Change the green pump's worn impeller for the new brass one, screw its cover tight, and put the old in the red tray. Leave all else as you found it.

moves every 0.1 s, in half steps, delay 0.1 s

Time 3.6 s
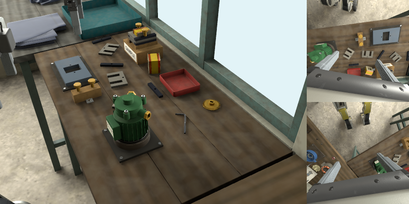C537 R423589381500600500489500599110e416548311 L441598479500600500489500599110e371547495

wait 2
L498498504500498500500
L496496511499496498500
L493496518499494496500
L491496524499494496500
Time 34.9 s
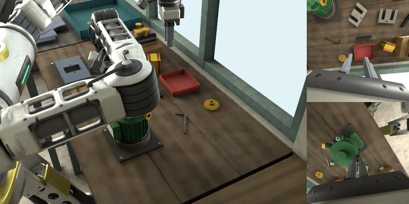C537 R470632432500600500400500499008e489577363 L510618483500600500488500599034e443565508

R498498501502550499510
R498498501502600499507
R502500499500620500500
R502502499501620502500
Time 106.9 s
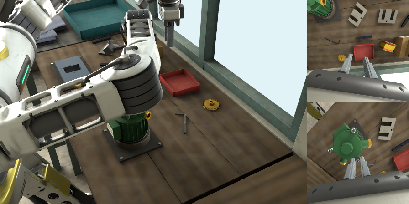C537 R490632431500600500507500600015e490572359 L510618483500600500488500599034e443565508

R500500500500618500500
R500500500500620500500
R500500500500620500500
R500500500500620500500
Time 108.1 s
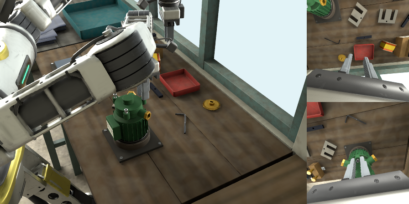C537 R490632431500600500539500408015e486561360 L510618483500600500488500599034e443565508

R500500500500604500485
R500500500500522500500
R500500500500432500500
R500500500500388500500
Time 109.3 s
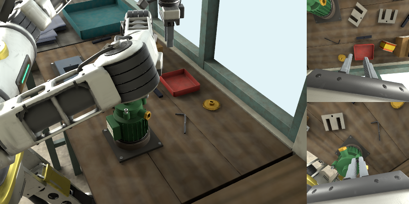C537 R490632431500600500600500499009e488567360 L510618483500600500488500599034e443565508

R502500499500382500500
R502500499500382500500
R502500499500380500500
R502500499500380500500
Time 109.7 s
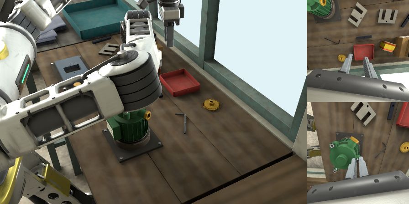C537 R489632431500600500564500577009e490571359 L510618483500600500488500599034e443565508

R502500499500382500500
R502500499500382500500
R502500499500380500500
R502500499500380500500e500502500
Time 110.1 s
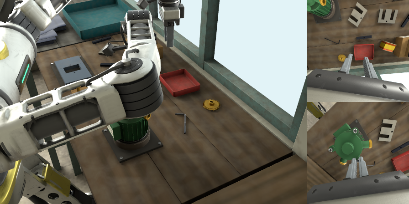C537 R490632431500600500481500598009e490575359 L510618483500600500488500599034e443565508

R502500499502382499500
R500500500502382499500
R500500500499390498500
R500500500499430498500
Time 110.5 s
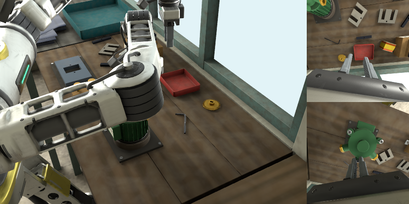C537 R490632431500600501412499547009e491576358 L510618483500600500488500599034e443565508

R500500500500474500500
hold
hold
R502500499500550500510
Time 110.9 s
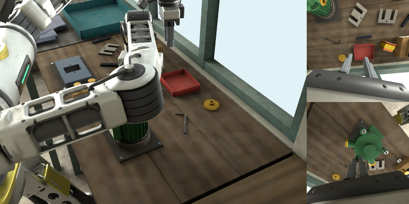C537 R490632431500600500402500518009e491577359 L510618483500600500488500599034e443565508

R500500500500598500506
R500500500500618500500
R498500501500618500500
R500500500500618500500
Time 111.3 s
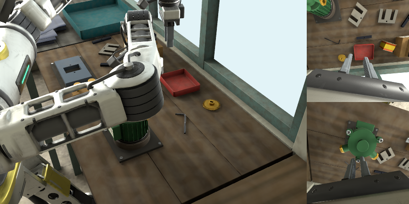C537 R490632431500600500427500569015e490576359 L510618483500600500488500599034e443565508

R500500500500620500500
R500498500500620500500
R500498500500618500500e496482501
R500500500500618500500
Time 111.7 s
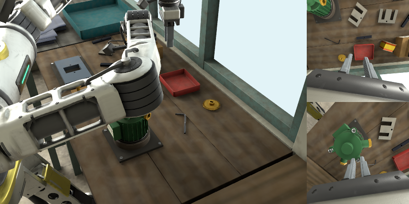C537 R490632431500600500508500600015e490574359 L510618483500600500488500599034e443565508

R500500500501620502500
R500500500500620500500
R500500500500618500500
R500500500500618500500
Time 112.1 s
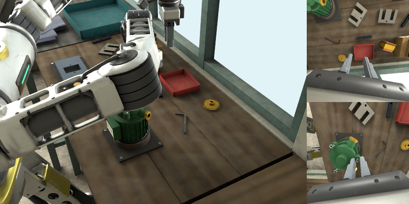C537 R490632431500600500582500557015e489570359 L510618483500600500488500599034e443565508

R500500500500620500500e494478502
R500500500500620500500
R500500500500618500500
R500500500500618500500
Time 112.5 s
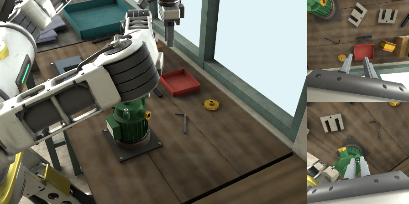C537 R490632431500600500596500472015e488566360 L510618483500600500488500599034e443564508

R500500500500620500500
R500500500500620500500
R500500500500618500500
R500500500500618500500e484470509
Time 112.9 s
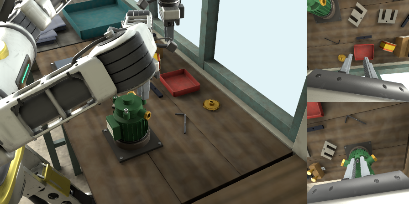C537 R490632431500600500539500408015e486562360 L510618483500600500488500599034e443564508

R498500501500602500485
R500498500500520500500
R500500500500432500500
R500500500500390500500
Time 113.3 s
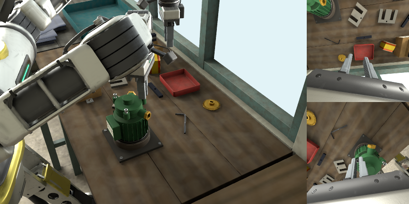C537 R490632431500600500482500402009e484558361 L510618483500600500488500599034e443565508

R500500500500382500500
R500500500500380500500
R500500500500380500500
R500500500500382500500
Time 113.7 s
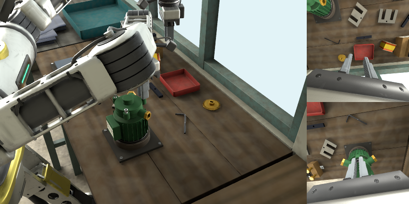C537 R490632431500600500562500421009e487563360 L510618483500600500488500599034e443565508

R500500500500382500500
R502500499500380500500
R502498499500380500500
R502498499500382500500
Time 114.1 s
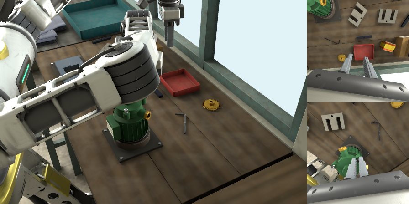C537 R490632431500600500600500499009e489568360 L510618483500600500488500599034e443565508

R502498499500382500500
R502498499500382500500
R502498499500382500500
R502498499500380500500e502506499
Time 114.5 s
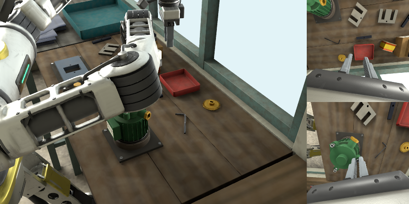C537 R489632431500600500564500577009e490572359 L510618483500600500488500599034e443565508

R502498499500380500500
R502498499500382500500
R503498500500382500500
R503498500502380499500
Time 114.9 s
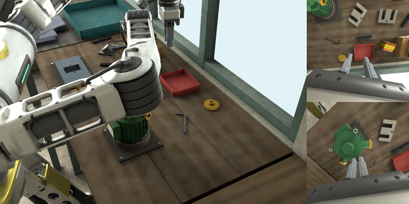C537 R489632431500600500481500598009e490574359 L510618483500600500488500599034e443565508

R503498500502380499500
R503498500500382500500
R503498500500390500500
R501498502502430499500
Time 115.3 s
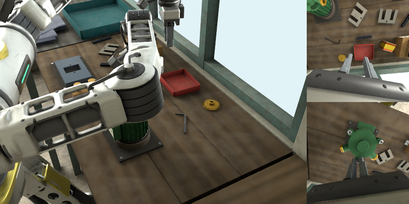C537 R490632431499600500412499547009e491577359 L510618483500600500488500599034e443565508

hold
R501498502499496498500
hold
hold
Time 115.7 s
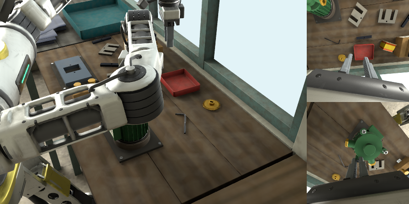C537 R490632431500600500402500517009e491578359 L510618483500600500488500599034e443565508

R501498502502550499510
R501498502502600499506
R500500500500620500500
R499502498500620500500e497482500
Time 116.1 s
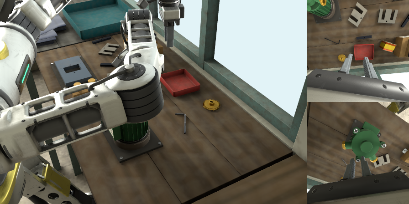C537 R490631431500600500414500551015e491577359 L510618483500600500488500599034e443564508

R498500501500618500500
R500500500500618500500
R500500500500620500500
R500500500500620500500
